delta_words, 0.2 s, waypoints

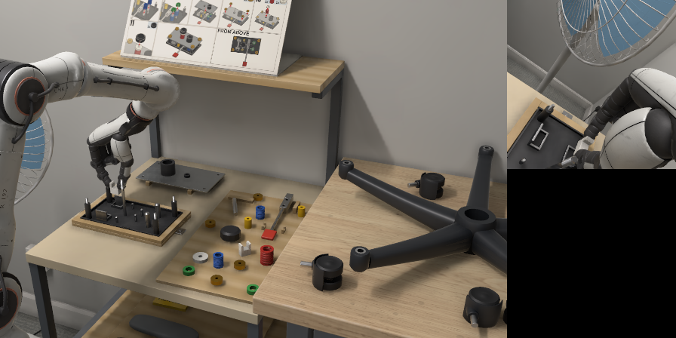R -342 697 1360, 1 100 4, -91 -1 41, 7, tips 22 47 177, 22 87 178, 9 64 89, -15 61 79, -31 59 72. Base. Camera 785, 0 44 90, 100 -1 0

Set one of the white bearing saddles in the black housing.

R right 0 close 7t502518495i502483494m500500500r500501500l501499500 B500500500
